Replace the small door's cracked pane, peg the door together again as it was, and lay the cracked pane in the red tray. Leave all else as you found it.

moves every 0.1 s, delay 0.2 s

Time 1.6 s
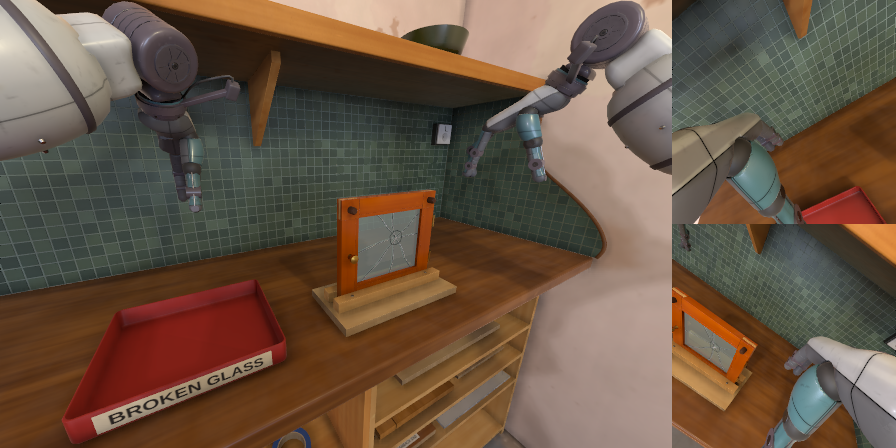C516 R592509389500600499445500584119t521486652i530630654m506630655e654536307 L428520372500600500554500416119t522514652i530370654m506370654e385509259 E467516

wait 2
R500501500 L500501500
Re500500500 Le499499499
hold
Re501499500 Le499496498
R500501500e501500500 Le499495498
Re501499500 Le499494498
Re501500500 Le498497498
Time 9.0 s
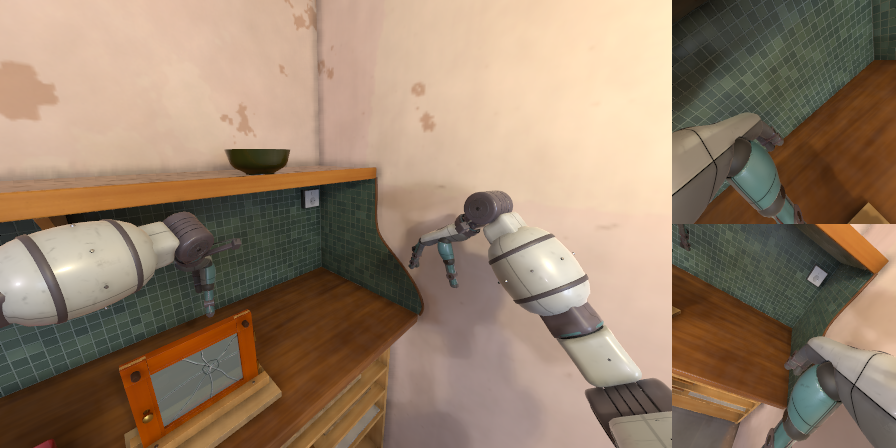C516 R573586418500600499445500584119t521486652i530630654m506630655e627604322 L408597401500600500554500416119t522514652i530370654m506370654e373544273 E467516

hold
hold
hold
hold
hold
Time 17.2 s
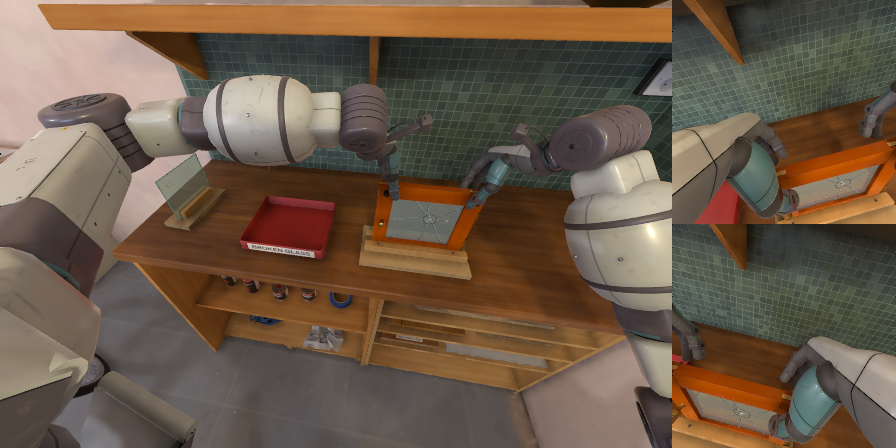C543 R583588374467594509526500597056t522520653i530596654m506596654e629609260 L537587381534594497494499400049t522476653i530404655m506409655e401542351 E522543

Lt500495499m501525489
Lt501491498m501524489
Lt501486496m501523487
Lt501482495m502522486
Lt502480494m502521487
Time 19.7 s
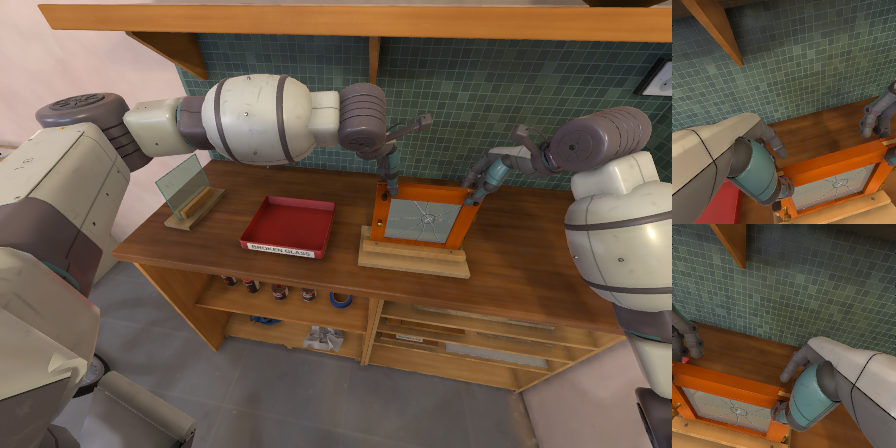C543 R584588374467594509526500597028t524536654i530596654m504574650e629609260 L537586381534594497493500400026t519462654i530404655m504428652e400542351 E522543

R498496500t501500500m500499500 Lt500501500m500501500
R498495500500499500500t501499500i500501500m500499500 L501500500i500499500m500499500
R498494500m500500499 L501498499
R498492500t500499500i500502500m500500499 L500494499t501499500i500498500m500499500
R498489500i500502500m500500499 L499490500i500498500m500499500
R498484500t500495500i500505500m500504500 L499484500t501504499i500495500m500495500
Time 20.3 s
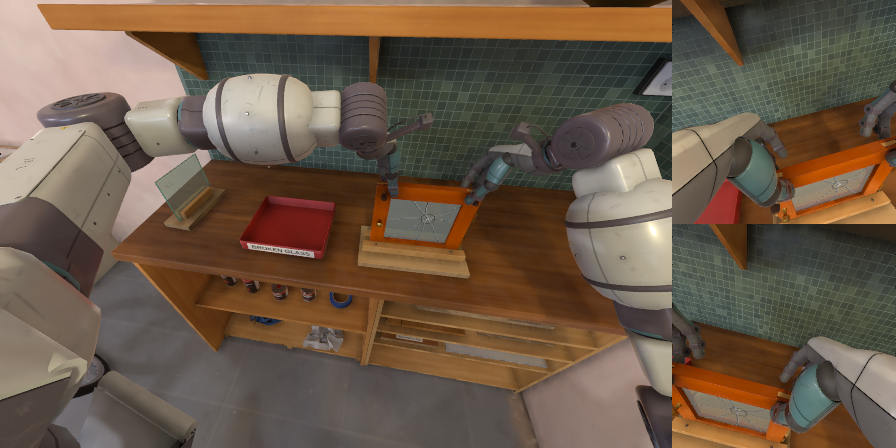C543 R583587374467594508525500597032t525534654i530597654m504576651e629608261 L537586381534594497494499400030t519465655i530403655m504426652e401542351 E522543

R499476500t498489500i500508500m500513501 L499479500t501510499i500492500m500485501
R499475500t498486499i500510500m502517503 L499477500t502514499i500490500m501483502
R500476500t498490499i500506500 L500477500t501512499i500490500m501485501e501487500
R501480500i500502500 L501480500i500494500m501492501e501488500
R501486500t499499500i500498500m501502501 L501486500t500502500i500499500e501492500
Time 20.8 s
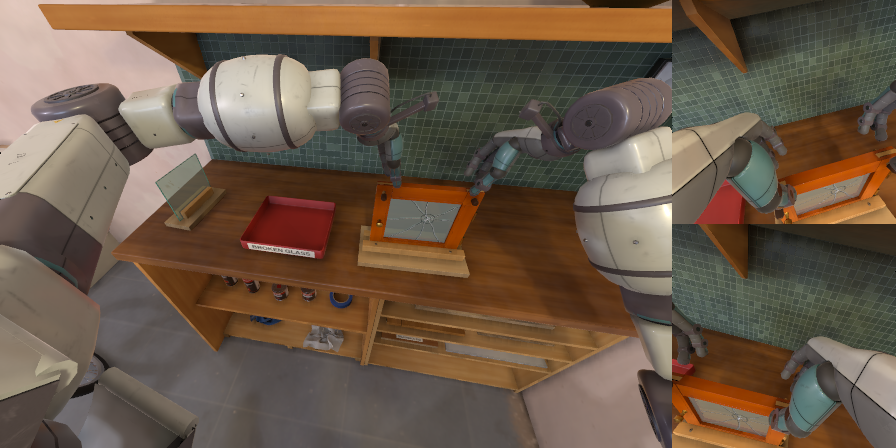C543 R583578375467594508525500597053t523524654i530606654m504590653e630603265 L537577381534594497494499400051t520474654i530394655m504412653e402538352 E522543

R501495500 L500493500
R500497500i500497500 Li500502500m501499500
Ri500497500m500501500 Li500503500
Ri500497500 Lt501500500i500503500
Ri500497500 Li500503500
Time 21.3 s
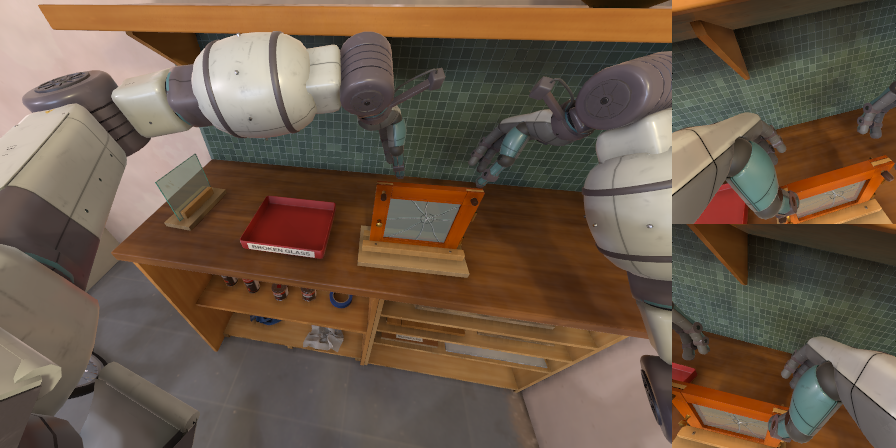C543 R583572374467594508525500597061t522519653i530606654m506596654e630600268 L537571381534594497494499400063t521481653i530390655m505404654e402535352 E522543

Ri500497500 Li500503500
Ri500497500 Li500503500
Ri500497500 Li500503500
Li500503500
Ri500497500 Li500503500
R500501501 Li500503500
R499502502i500497500
R498506502500499500500 Li500503500
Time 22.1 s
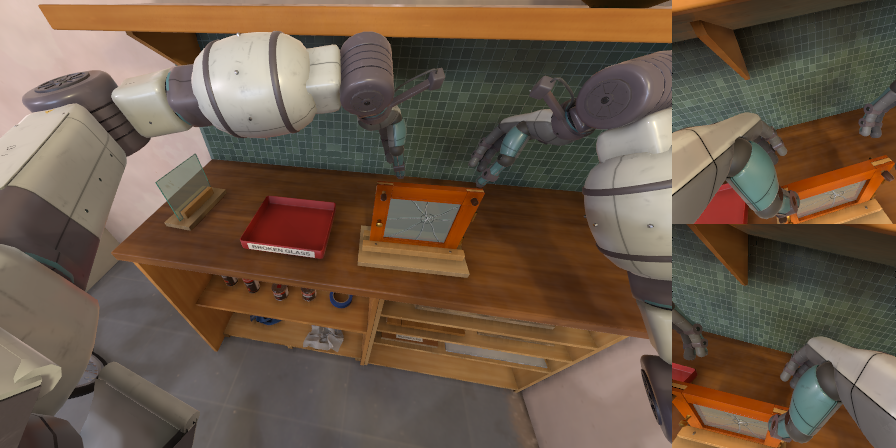C543 R583572374467594508525500597058t522519653i530599654m506597654e630600268 L537571381534594497494499400059t522481653i530397655m506404654e402535352 E522543

R497510503i500499500 Li500503500
R497513504500499500500 Li500503500
R497515503500499500500 Li500503500
R498517502
R499518501
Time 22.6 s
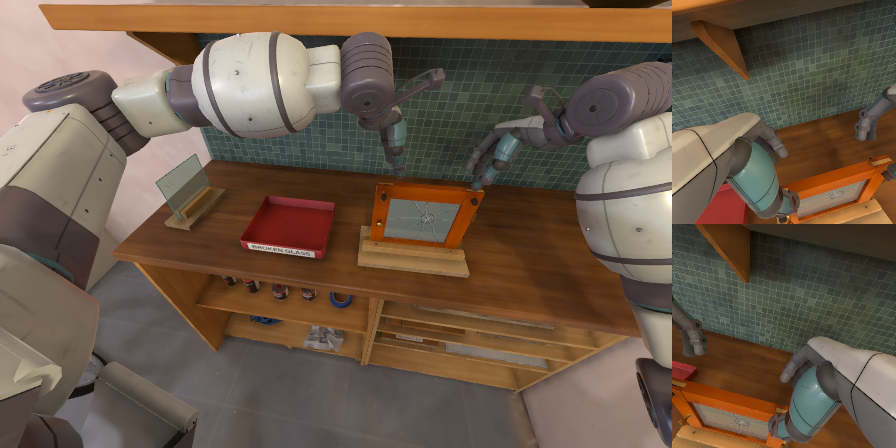C543 R582576376467594508523500597056t522520653i530596655m506597654e629602267 L537571381534594497494499400057t522481653i530402655m506404654e402535352 E522543

R499516500
R499515499
R500513500
R501509500
R500505500
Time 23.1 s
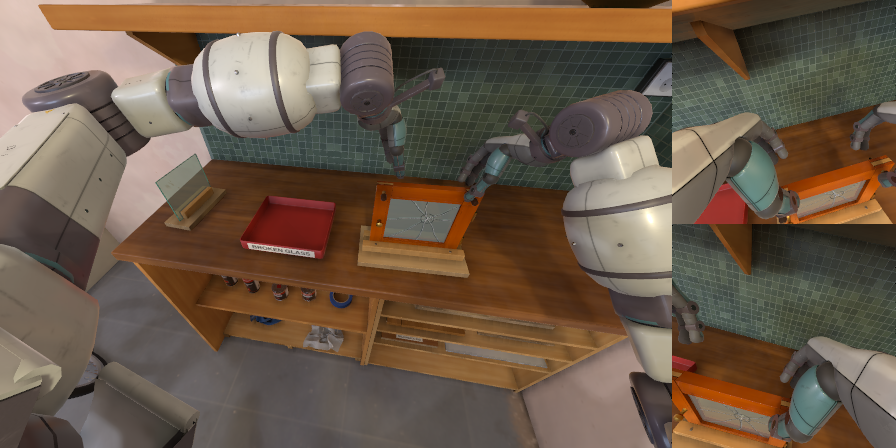C543 R581584376467594508523500597056t522520653i530596655m506597654e628606264 L537571381534594497494499400056t522481653i530404655m506404654e402535352 E522543

R500502500
hold
R500500500500499500500
hold
hold
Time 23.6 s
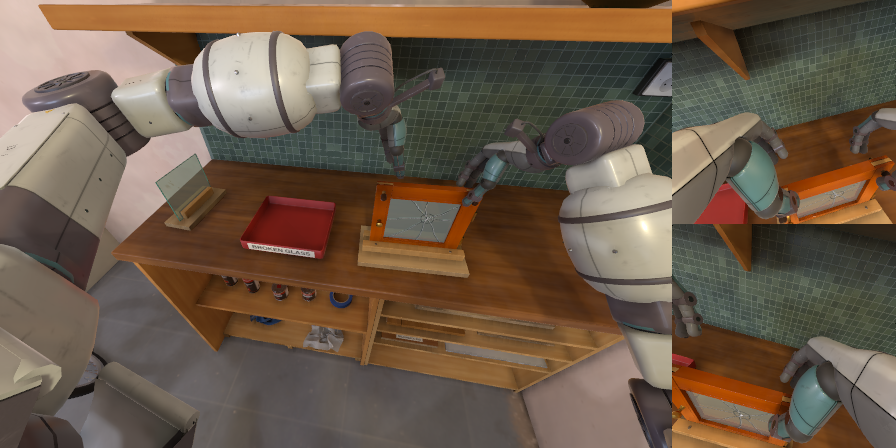C543 R581587376467594508523500597056t522520653i530596655m506597654e628608263 L537571381534594497494499400056t522481653i530404655m506404654e402535352 E522543

Rt502519500m500484500
Rm500480497
Rt501514500m500480496
Rt501509499m501480494
Rt501514498m501479493
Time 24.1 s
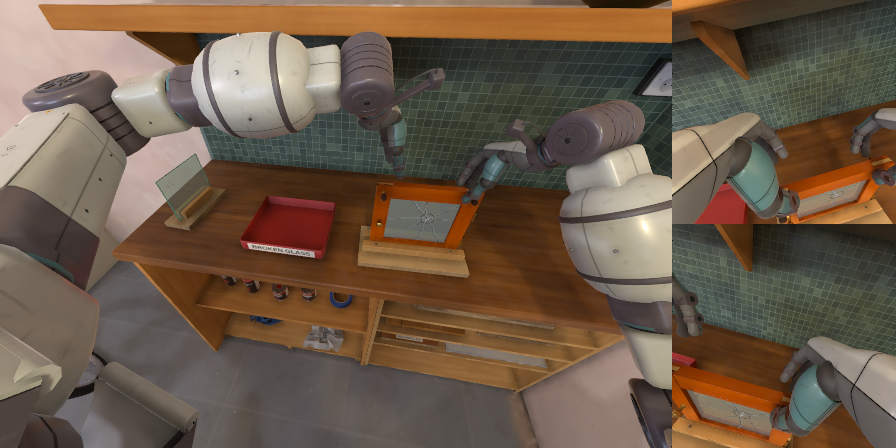C543 R581587376467594507522500597038t523532654i530596655m506583654e628608263 L537571381534594497494499400056t522481653i530404655m506404654e402535352 E522543

Rt502520496m501480492
Rt502526493
Rt502527492
Rt502528492
Rt501528491
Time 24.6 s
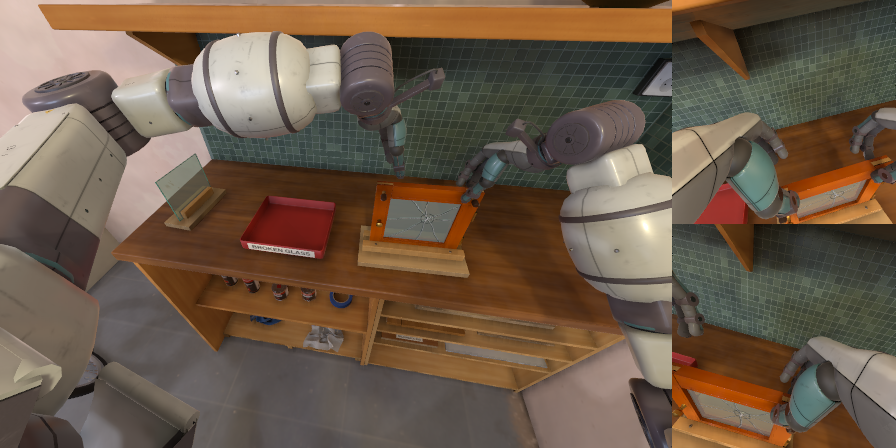C543 R581587376467594507522500598031t523534654i530596655m506575653e628608263 L537571381534594497494499400056t522481653i530404655m506404654e402535352 E522543

hold
Rt500525491
Rt500520494m500489495
R501499502t500507498m500495498
Rt500499500m500499500
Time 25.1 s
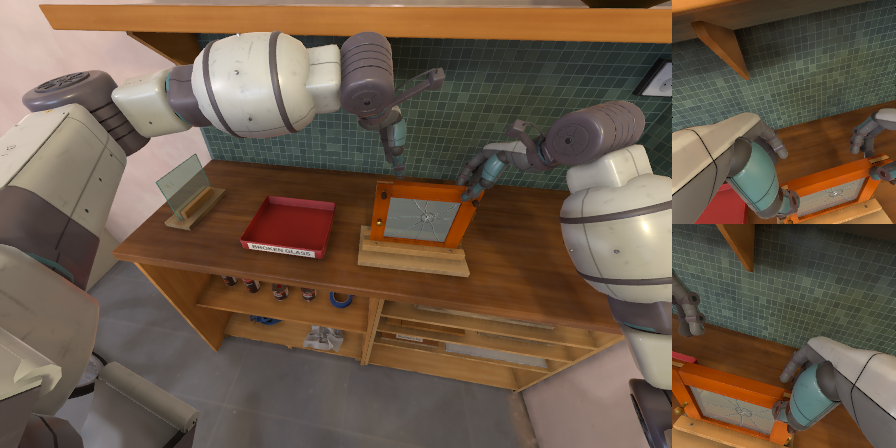C543 R581587376467594507522500598026t523539653i530596655m505575652e628608263 L537571381534594497494499400056t522481653i530404655m506404654e402535352 E522543

R501497502i500501500m501500500
R501495501t500501500i500502500m500501500
R501491501t500503499m500502500
R501488501t501502499i500503500m500504500
R500482501t500496499i500506500m500509501
R500477501t499489499i500509500m500516502
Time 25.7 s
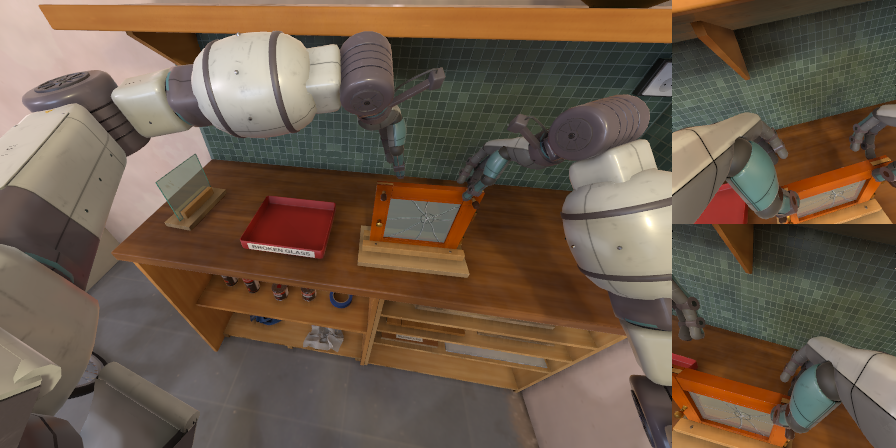C543 R581584376467594507522500598034t523533654i530598654m506576652e628607264 L537571381534594497494499400056t522481653i530404655m506404654e402535352 E522543

R500475501t499486499i500509500m500516501
R500477500t499491500m500511501
R500482500i500501500
R500488500i500499500
R500495500i500498500
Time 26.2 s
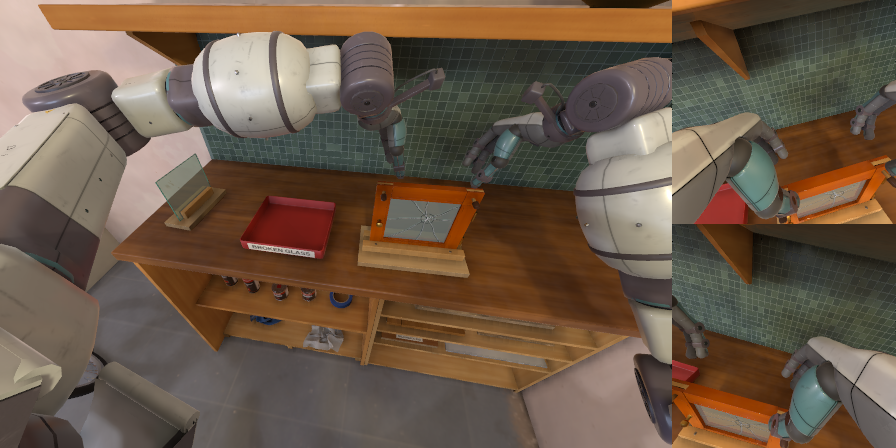C543 R581573376467594507522500597062t522520653i530609655m506595654e629600269 L537571381534594497494499400056t522481653i530404655m506404654e402535352 E522543

Ri500497500
R500500500i500497500
Ri500497500
Rm500501500
Rt500497501i499502501m500497498
Rt500488501i497511501m501480487
Rt500477501i494519500m502463465
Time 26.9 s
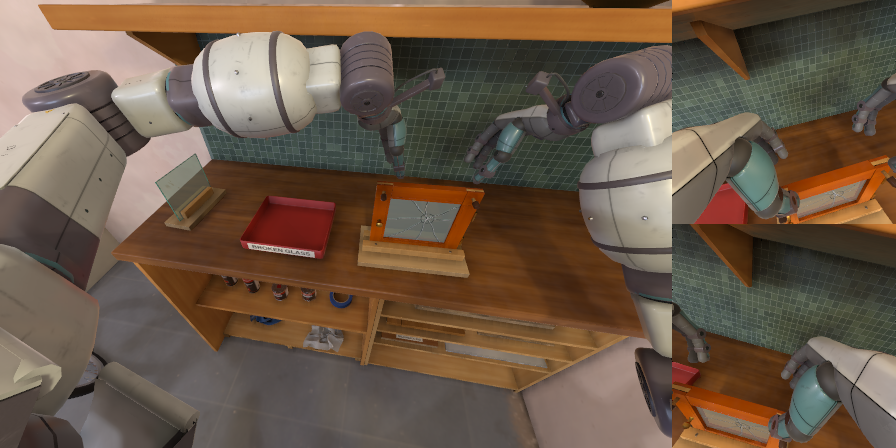C543 R581571376467594507522500597060t521519653i530604655m506596655e629599271 L537571381534594497494499400056t522481653i530404655m506404654e402535352 E522543

Rt500473498i493520498m502466453
Rt500480497i495512497m502484460
Ri498505498m501495476
Rm501498489
Rm500499495
